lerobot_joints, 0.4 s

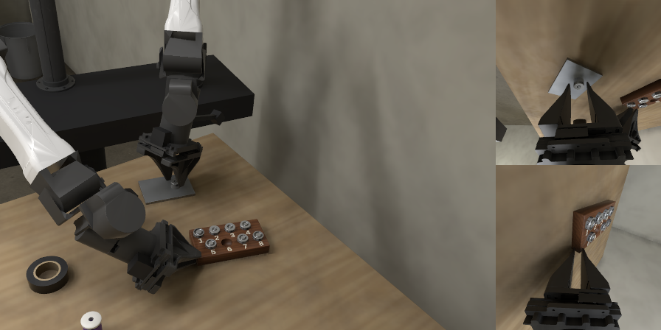R joints 27 65 62 4 60 58, 563 95 822, 35 75 -57, 11 57 81, 13. L joints 25 16 122 24 78 -33, 364 144 826, 18 -31 -93, 87 50 0, 30. Camera 1079 -138 1444, -68 42 -60, 47 88 8
{"right_j1.pos": 27.5, "right_j2.pos": 65.0, "right_j3.pos": 61.8, "right_j4.pos": 4.3, "right_j5.pos": 59.8, "right_j6.pos": 58.2, "right_grip.pos": 17, "left_j1.pos": 25.3, "left_j2.pos": 16.3, "left_j3.pos": 121.8, "left_j4.pos": 24.3, "left_j5.pos": 78.2, "left_j6.pos": -33.0, "left_grip.pos": 40}

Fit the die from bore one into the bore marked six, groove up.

{"right_j1.pos": 27.5, "right_j2.pos": 65.0, "right_j3.pos": 61.8, "right_j4.pos": 4.3, "right_j5.pos": 59.8, "right_j6.pos": 58.2, "right_grip.pos": 16, "left_j1.pos": 25.3, "left_j2.pos": 15.7, "left_j3.pos": 122.1, "left_j4.pos": 24.4, "left_j5.pos": 78.2, "left_j6.pos": -33.0, "left_grip.pos": 18}
